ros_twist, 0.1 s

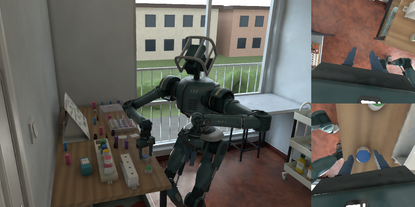R 393 -69 36, 0 0 -100, 99 -13 0, 60. L 445 324 197, 26 5 -97, -32 -94 -13, 40. Base. Camera 1285 1023 853, -63 -71 -32, -75 66 1

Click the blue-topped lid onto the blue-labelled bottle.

right_twist: {linear: {x: 0.005, y: 0.004, z: -0.040}, angular: {x: 0.00, y: 0.00, z: 0.00}}
right_gripper: {position: 0.060}
left_twist: {linear: {x: 0.000, y: 0.000, z: 0.000}, angular: {x: 0.00, y: 0.00, z: 0.00}}
left_gripper: {position: 0.040}
cmd_vel: {linear: {x: 0.000, y: 0.000}, angular: {z: 0.00}}
